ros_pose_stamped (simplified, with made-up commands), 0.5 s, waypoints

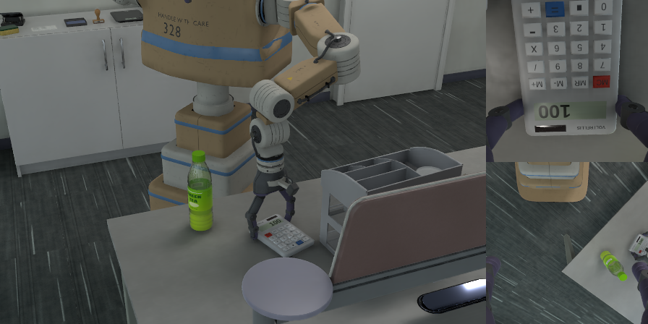R 286 46 473, 0 6 -100, 2 100 6, 126, tips 0 -74 146, 0 74 147. L 422 418 16, 2 6 -100, 93 -38 0, 82, tips 0 53 146, 0 -46 147. Camera 1449 920 785, -77 -43 -47, -49 87 0
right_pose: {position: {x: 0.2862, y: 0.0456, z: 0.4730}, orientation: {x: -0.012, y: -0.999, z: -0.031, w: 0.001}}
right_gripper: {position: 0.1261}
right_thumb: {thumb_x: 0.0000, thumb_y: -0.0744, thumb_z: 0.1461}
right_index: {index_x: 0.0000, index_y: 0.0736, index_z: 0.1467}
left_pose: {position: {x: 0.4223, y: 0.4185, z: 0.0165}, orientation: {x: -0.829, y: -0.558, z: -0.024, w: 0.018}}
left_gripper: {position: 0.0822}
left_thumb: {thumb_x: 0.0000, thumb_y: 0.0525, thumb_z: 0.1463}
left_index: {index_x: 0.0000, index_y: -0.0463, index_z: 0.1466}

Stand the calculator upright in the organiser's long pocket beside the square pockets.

right_pose: {position: {x: 0.2860, y: 0.0458, z: 0.4732}, orientation: {x: -0.012, y: -0.999, z: -0.031, w: 0.001}}
left_pose: {position: {x: 0.4716, y: 0.4082, z: 0.0994}, orientation: {x: -0.752, y: -0.604, z: -0.198, w: -0.173}}
left_gripper: {position: 0.0677}
left_thumb: {thumb_x: 0.0000, thumb_y: 0.0105, thumb_z: 0.1383}
left_index: {index_x: 0.0000, index_y: 0.0102, index_z: 0.1265}
